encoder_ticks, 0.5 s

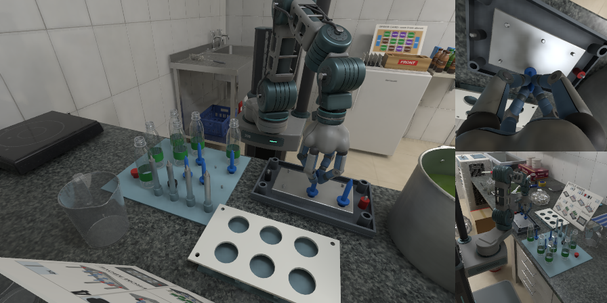R joints -31 -5 -1 123 -1 54 -28, 451 268 103, 4 4 -100, 43 90 6, 6, tips 0 -13 156, 12 0 157, 0 11 157, -12 0 157. Torso joints 541. Base. Camera 978 228 484, -77 -32 -55, -39 92 1
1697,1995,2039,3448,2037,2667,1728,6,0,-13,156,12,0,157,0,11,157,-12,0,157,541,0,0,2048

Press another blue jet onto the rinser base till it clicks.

1697,1993,2038,3448,2037,2669,1728,0,0,7,143,-21,-1,132,0,-22,132,22,-1,131,540,0,0,2048
